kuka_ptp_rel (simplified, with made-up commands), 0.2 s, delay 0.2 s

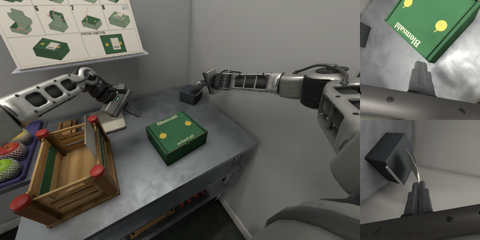R joints 84 55 -105 67 26 -15 147, 695 -428 175, 91 -6 -41, 41 26 87, 0. L joints 84 5 -89 43 -63 67 -114, 579 -53 159, -3 -59 -81, -59 66 -46, 0. Torso joints 475. Base. Head -24 41. Camera 116 -34 506, 68 -31 -66, -41 -91 0

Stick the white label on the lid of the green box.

R: PTP_REL {A1 -2.52, A2 -2.05, A3 4.65, A4 7.91, A5 -2.84, A6 -13.70, A7 2.98}
L: PTP_REL {A1 -0.14, A2 -0.10, A3 -0.02, A4 -0.21, A5 -0.01, A6 -0.05, A7 -0.16}
SET_torso({t1 1.3})
